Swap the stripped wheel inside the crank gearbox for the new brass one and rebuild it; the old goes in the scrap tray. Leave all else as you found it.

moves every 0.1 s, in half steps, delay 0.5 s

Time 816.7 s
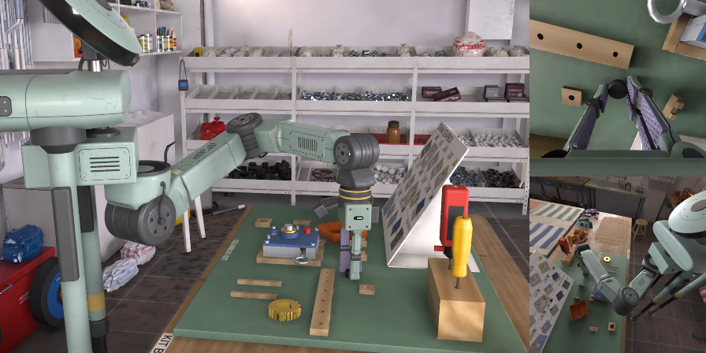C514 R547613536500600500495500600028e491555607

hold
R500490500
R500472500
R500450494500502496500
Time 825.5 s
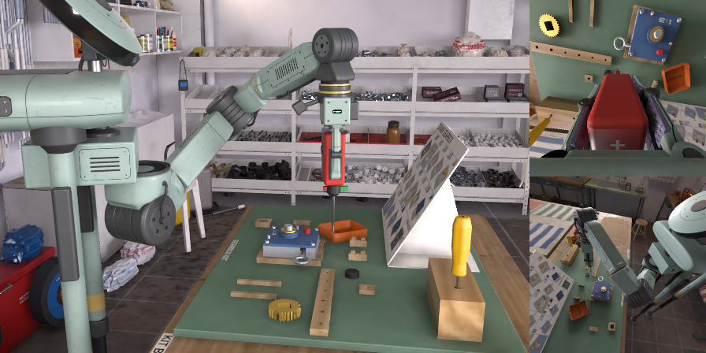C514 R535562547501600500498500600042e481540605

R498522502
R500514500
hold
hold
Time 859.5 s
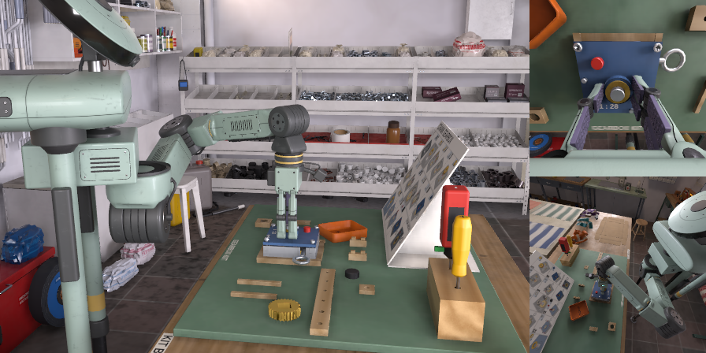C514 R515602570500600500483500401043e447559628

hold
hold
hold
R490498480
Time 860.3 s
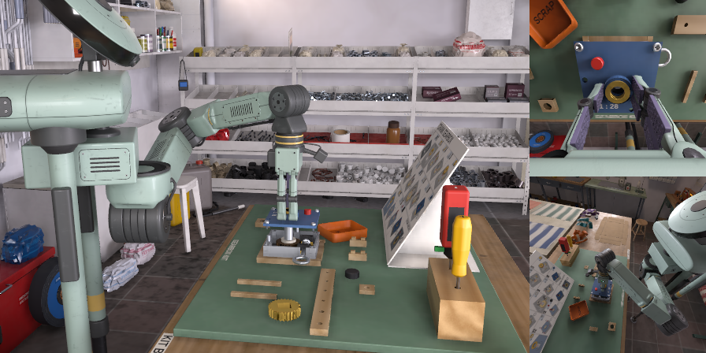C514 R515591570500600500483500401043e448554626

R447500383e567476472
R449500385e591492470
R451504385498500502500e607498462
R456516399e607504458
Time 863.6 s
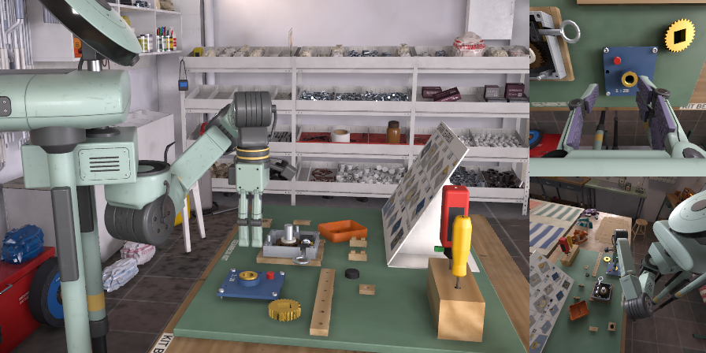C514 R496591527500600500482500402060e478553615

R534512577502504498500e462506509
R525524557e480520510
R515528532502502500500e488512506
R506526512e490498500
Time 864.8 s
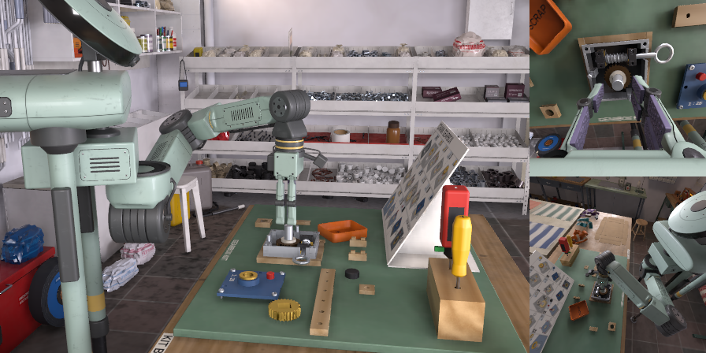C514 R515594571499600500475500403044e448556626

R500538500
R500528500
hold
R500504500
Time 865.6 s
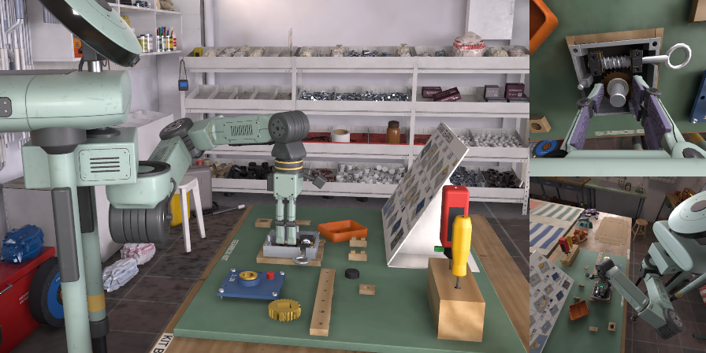C514 R515606570500600500475500403044e447562628

hold
hold
hold
R500490500500500500492
R500470500
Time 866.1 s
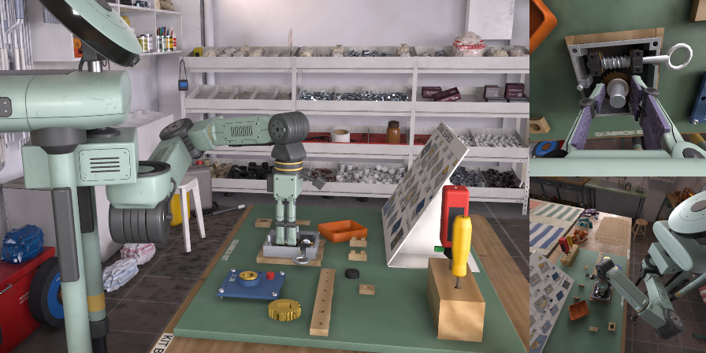C514 R515606570500600500475500403036e447562628

R500450500
R500436500
R500438506
R500446518
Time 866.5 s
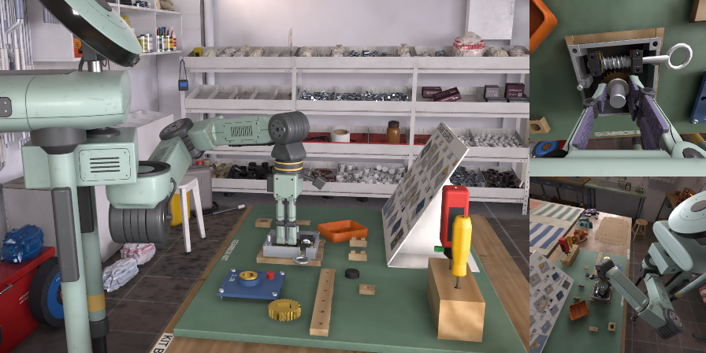C514 R515606570500600500475500403032e447562628

R503466540
R505490566e458490501
R506510592e448498503
R506518604e450512507
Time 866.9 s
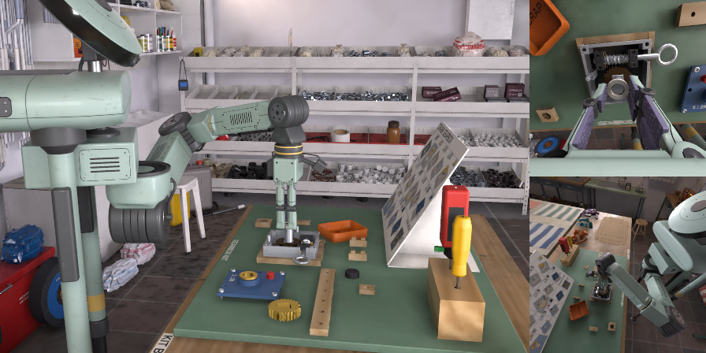C514 R515595571501600500475500403032e447558627

R506530600e452506503
R506544586e460504501
R503558560
R503572530
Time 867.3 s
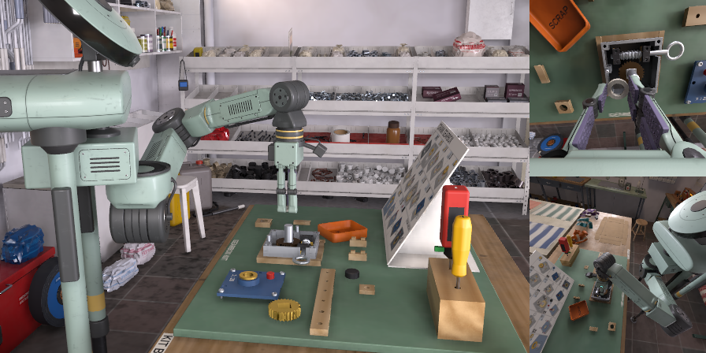C514 R516590581500600500475500403032e443555626

R502570510
R500556500
R500540498
R500530500
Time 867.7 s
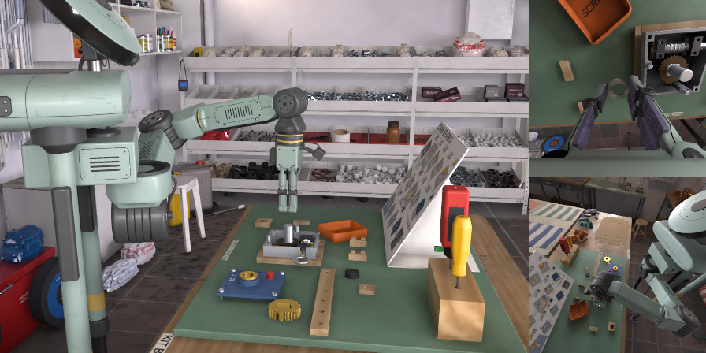C514 R517597599500600500476500403032e434556627

R500518500
hold
R500502500
hold
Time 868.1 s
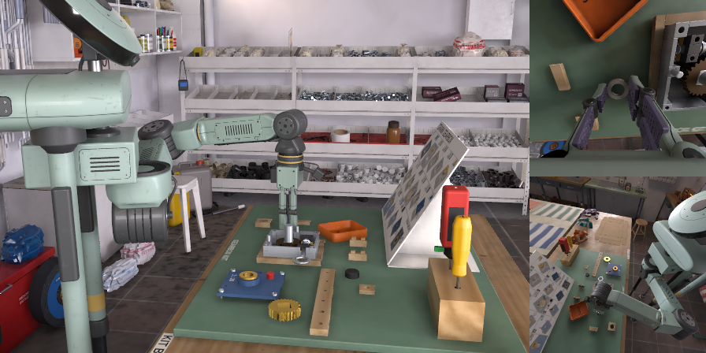C514 R517609602500600500475500403032e432563629

hold
R500500500500500500512
hold
hold
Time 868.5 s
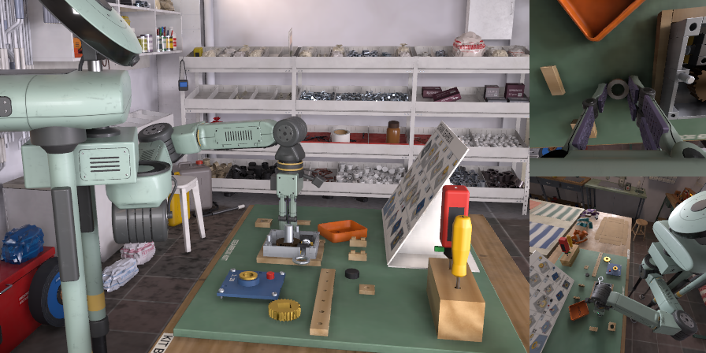C514 R517613602500600500475500403032e432565630

hold
hold
hold
R500486500
R500464500
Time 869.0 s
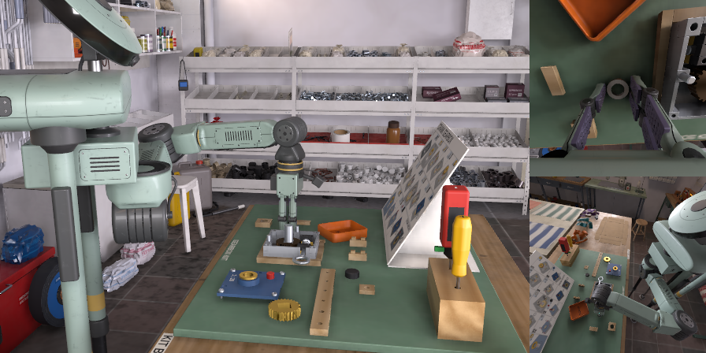C514 R517613602500600500475500403042e432565630

R500434492
R498412478500498500500
R497412448500494500519
R494432414500490500500
R494456396500490500500
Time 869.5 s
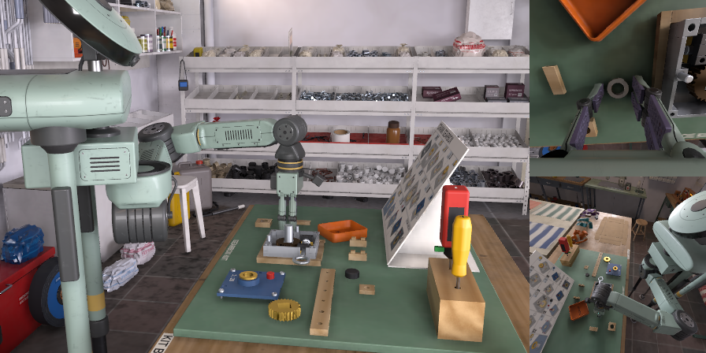C514 R517611602500600500475500403044e432564630

R494470392500488500500
R494488410498490502500e544488493
R494504428498492502500e544510503
R497518454498496500500e530516505
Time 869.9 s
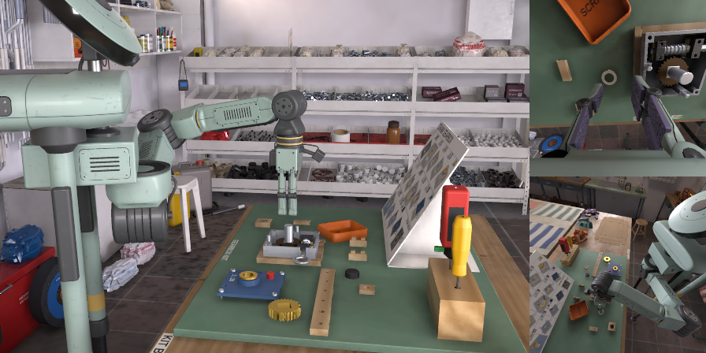C514 R516595595501600500478500402045e433556627

R500524478
R500520494
hold
R500502500
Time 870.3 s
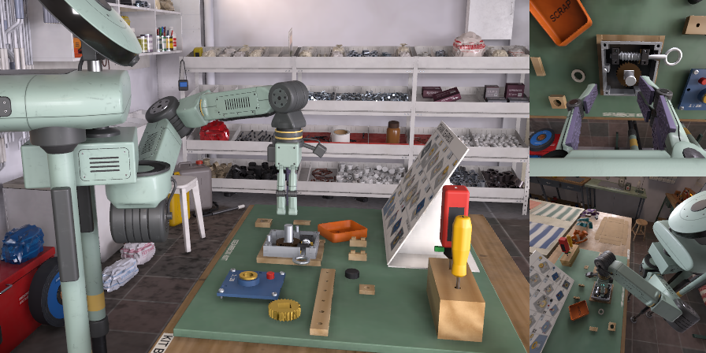C514 R515590576501600501485501401063e440547623

hold
hold
R500516500500498500500
R500530502500498502500
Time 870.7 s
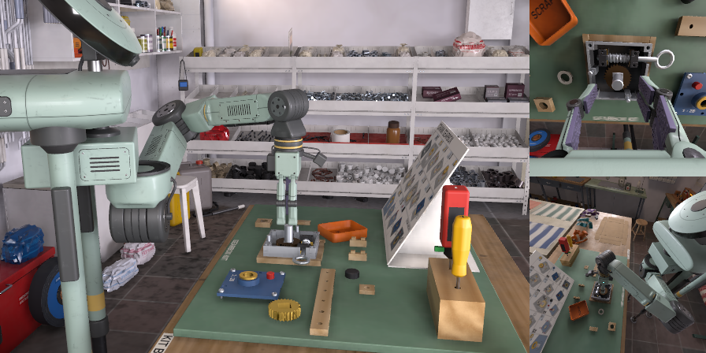C514 R515594570501600500487501401063e444550624

R500542502
R500546500
R498544500
R500542500
R500532500
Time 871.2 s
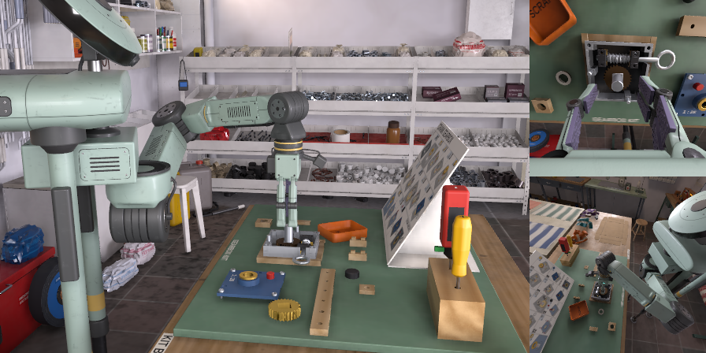C514 R515596570500600500487500401063e444550625

R500522500500500500484
hold
hold
R500500500
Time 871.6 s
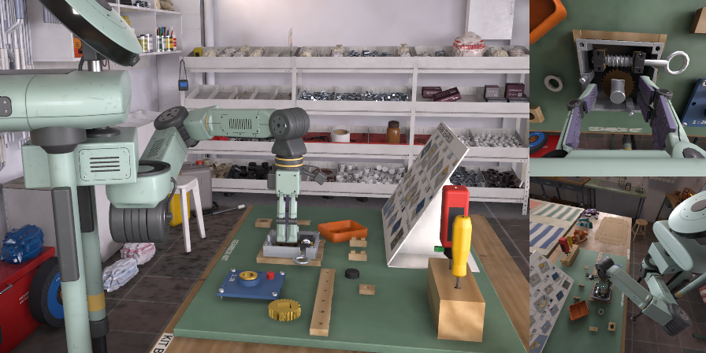C514 R514605571499600500487500401063e444554626

hold
hold
R500498500
R500486500
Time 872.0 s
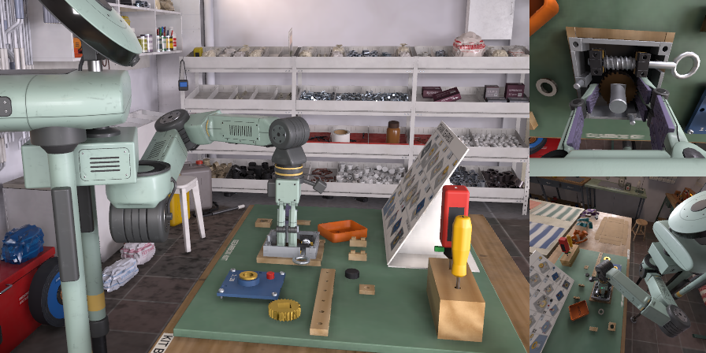C514 R514609571499600500488500401056e445556627

R500468500
R500450500
R500438500
R502426500
R506420504500504500500
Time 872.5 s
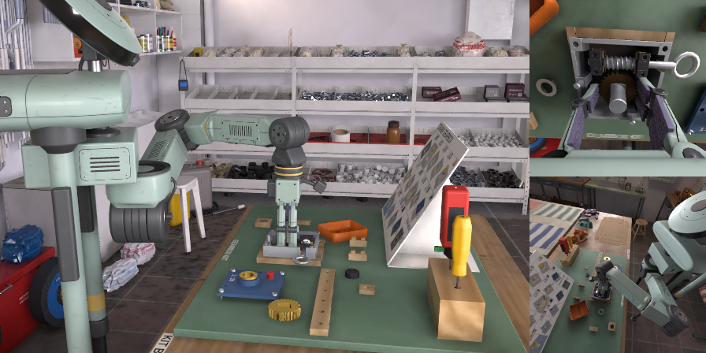C514 R514609571499600500487500401056e445556627

R520438518500518500500
R541462537500536500500
R567490559500556500500
R584504570500572500500e552532505
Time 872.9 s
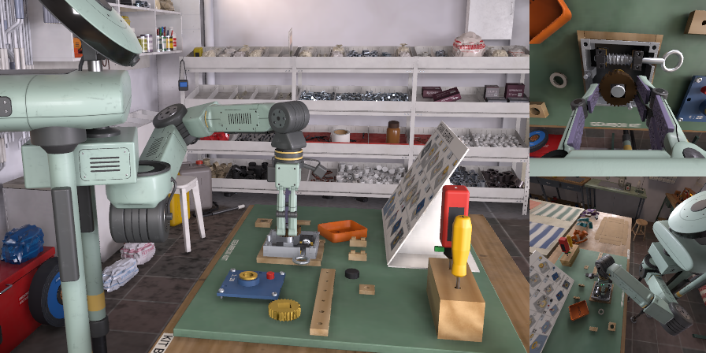C514 R514600571500600500487500401056e444552625

R592514578500578500500e550522499
R594516582500580498500e550522497
R586520574502574498500e542506491
R575522564502566498500e538506491
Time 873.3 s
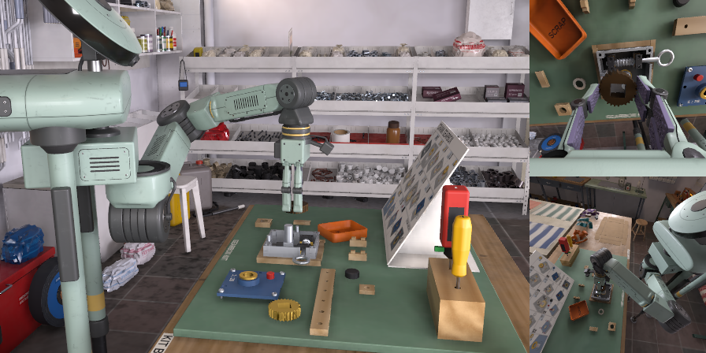C514 R520587576500600500470500405056e447550624

R555528549502548498500e530514495
R537536533502532498500
R518536518502516498500
R508526504
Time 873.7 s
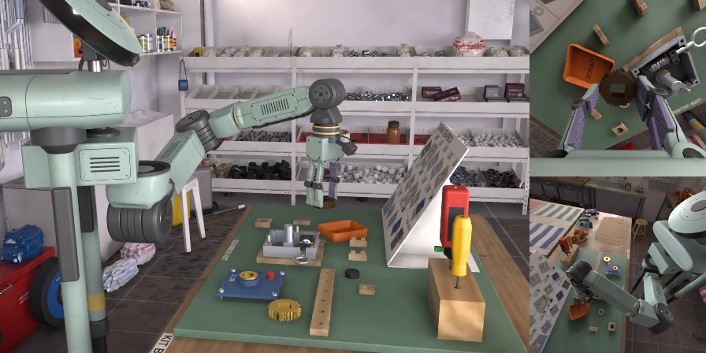C514 R539590591499600499425498434056e458556624

R500514500500502498500
R500504500
hold
hold
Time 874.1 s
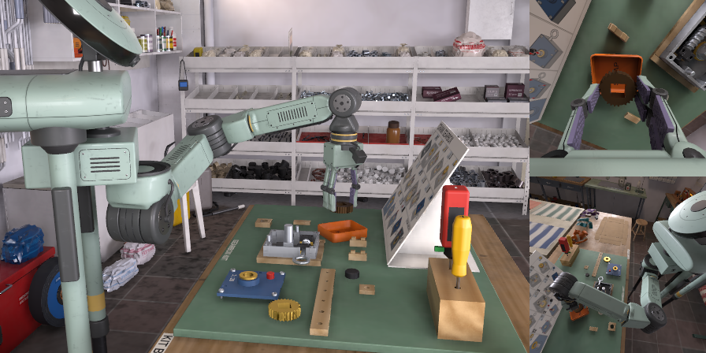C514 R549596601499600500408499461056e465559623

R500518494
R500538490
R500548492
R500544498
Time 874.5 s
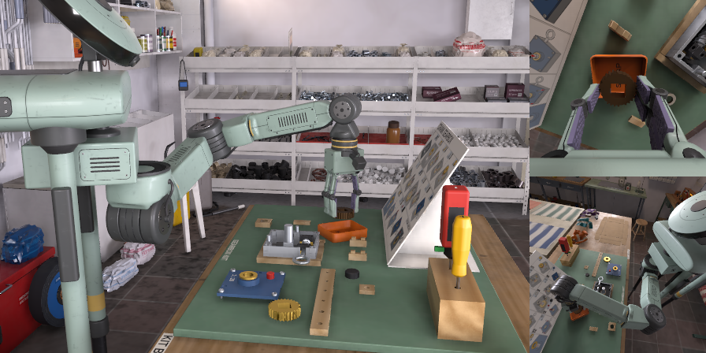C514 R550599601500600500408500462056e465561624

R500534500
R500524500
R500510500
hold
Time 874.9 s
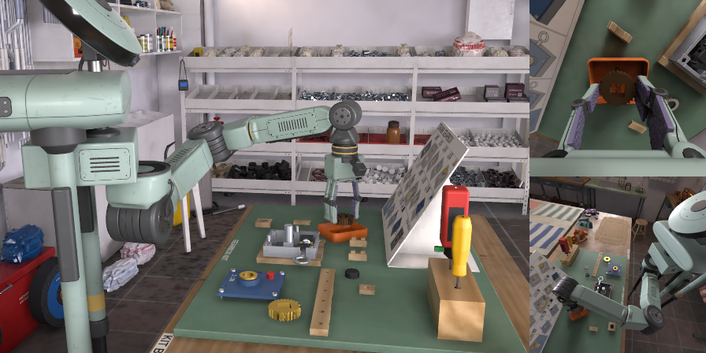C514 R550604599500600500408500462056e465563624

hold
R500500500500500500510
R500500500500500500505
hold
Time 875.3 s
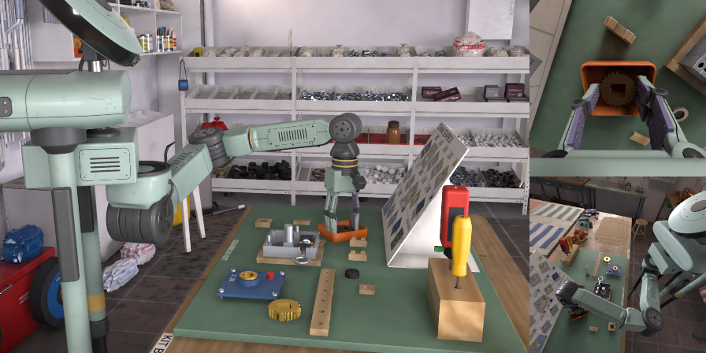C514 R550611599500600500408500462056e465567625

hold
R500488500
R500466500
R498444498
R498430494
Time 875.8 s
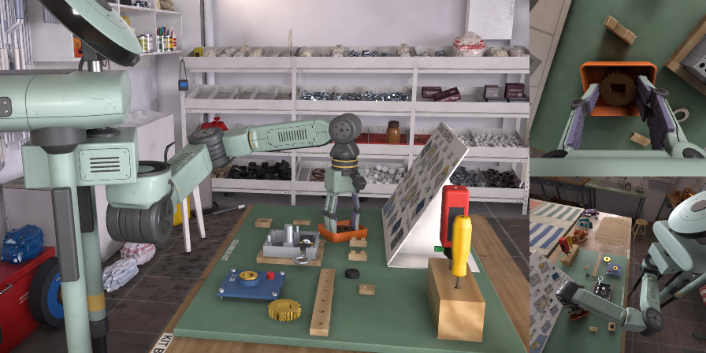C514 R550611599500600500408500462060e465567626

R491434476500502500505
R481454448500504500500
R470474419500506500500
R464486399500506500500
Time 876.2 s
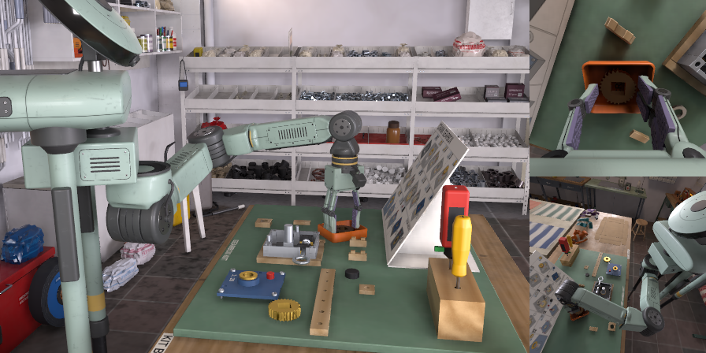C514 R550608599500600500408500462061e465565625

R459488387500508500500
R457490383500508502500
R455492383498508502500
R457494383498508502500
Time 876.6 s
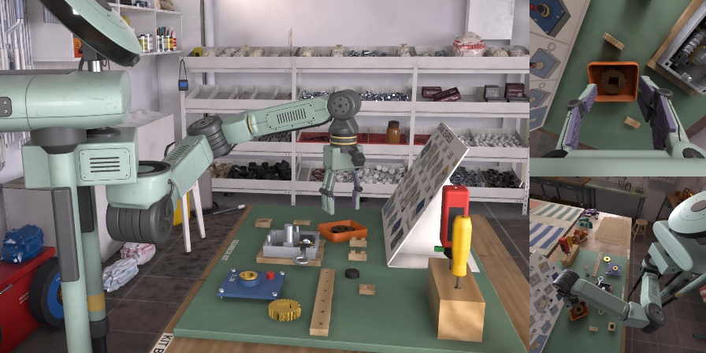C514 R549596596500600500407500463064e465559623

R455496381498510500500
R457496381498510500500
R455500381498508500500
R457502381498508502500e559484459
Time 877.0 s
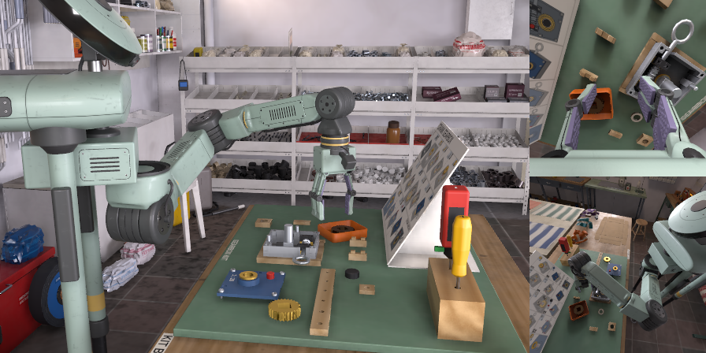C514 R540593572501600501405501468066e467555621

R455504381498508502500e575502454
R457508381498508502500e579502446
R457510381498508500500e587510436
R457510379498508500500e582502426
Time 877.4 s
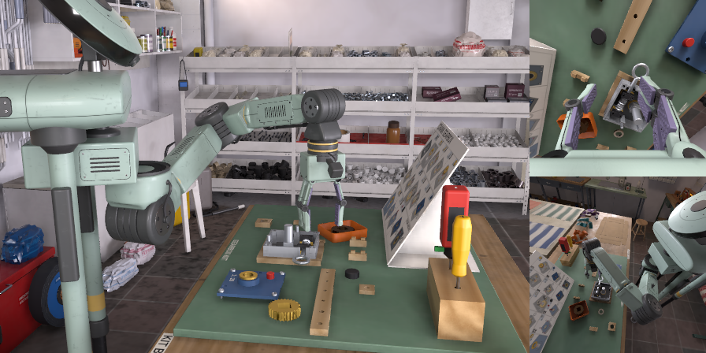C514 R531592549501600501403501474066e473550616

R460508389498508500500e578508422
R462508399498508500500e572512420
R470516419498506500500
R481528442498504500500
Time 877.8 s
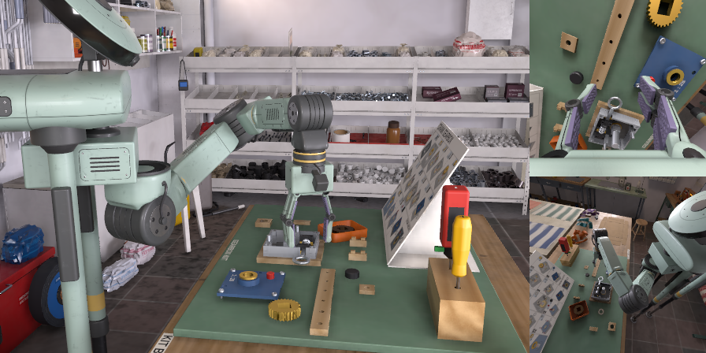C514 R522593525500600501402500479066e487548606

R487532466
R494530484
R500520496
R500510500
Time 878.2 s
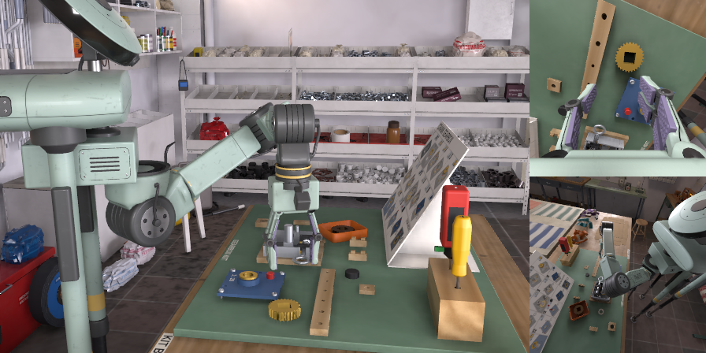C514 R513594502500600500401500485066e503549590

hold
hold
hold
R500516502500502502500
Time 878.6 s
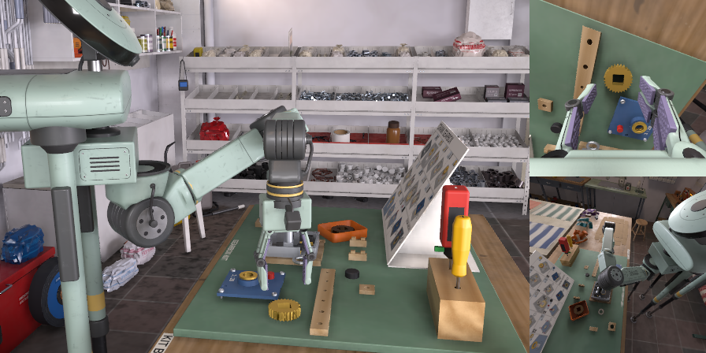C514 R510600494500600500401500486066e508549583

R500532504
R500542504502502500500
R500542502
R498534500
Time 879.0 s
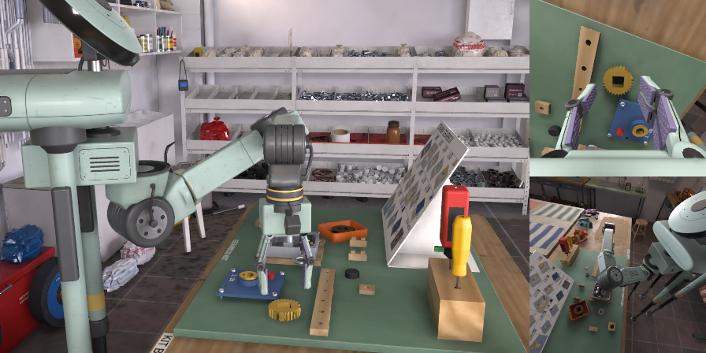C514 R510601493500600500401500486066e508550584

R500522500500500500481
R500510500
R500504500
hold
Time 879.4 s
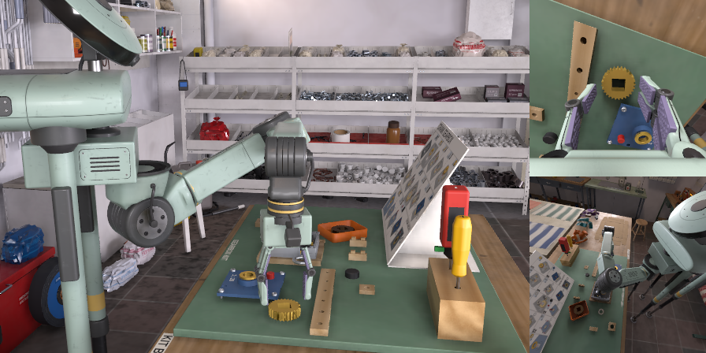C514 R510608494500600501401500488066e509552584

hold
hold
R500496500
R500480500
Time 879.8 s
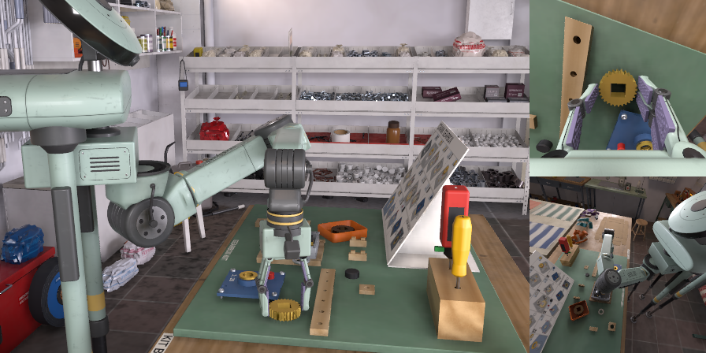C514 R510612494500600501401500488057e510554584

R500456500
R500430500
R502414502
R502420512500494500500
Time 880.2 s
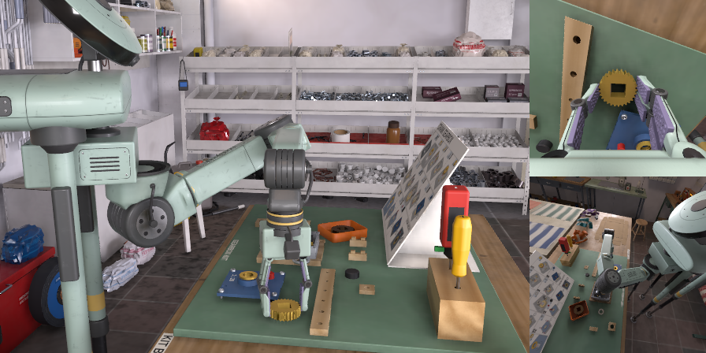C514 R510612494500600501401500488056e510554584

R503436530500484500500
R503464562500468500500
R504480590500456500500
R506490608500448502500
